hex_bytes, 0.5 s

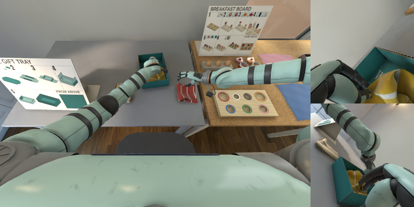R 159 481 363, -36 91 20, -79 -41 46, 47, tips 13 9 105, 18 69 106, 3 69 106. L -15 538 539, -2 95 30, 8 30 -95, 0, tips 13 -35 103, 18 -47 105, 3 -46 104. Base. Head 0 60. Camera 1403, 0 90 43, 100 0 0

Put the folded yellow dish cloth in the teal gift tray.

8008008008008008006938008008008008008008008008007F074399470E80F850FFF800800800800800800800800800800800800800800
